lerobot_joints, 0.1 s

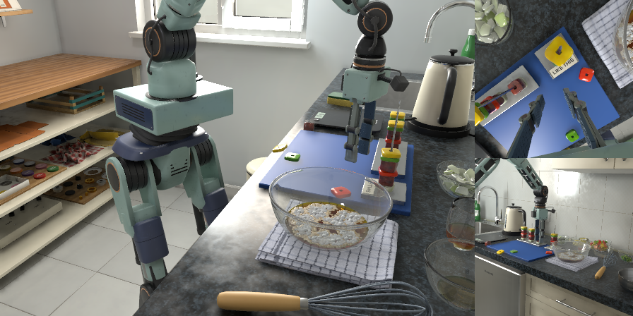R joints 0 36 23 96 -17 51 26, 525 156 82, 0 0 -100, 8 -100 0, 48. Torso joints 418. Base. Camera 966 -628 442, -67 62 -41, 68 73 0
{"j1.pos": -0.4, "j2.pos": 36.0, "j3.pos": 23.1, "j4.pos": 96.4, "j5.pos": -17.2, "j6.pos": 50.9, "j7.pos": 26.0, "grip.pos": 35, "t1.pos": 418.1, "forward.pos": 0.0, "left.pos": 0.0, "turn_left.pos": 0.0}

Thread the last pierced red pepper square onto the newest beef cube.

{"j1.pos": 1.6, "j2.pos": 35.4, "j3.pos": 19.0, "j4.pos": 96.0, "j5.pos": -13.7, "j6.pos": 50.7, "j7.pos": 33.0, "grip.pos": 35, "t1.pos": 418.2, "forward.pos": 0.0, "left.pos": 0.0, "turn_left.pos": 0.0}
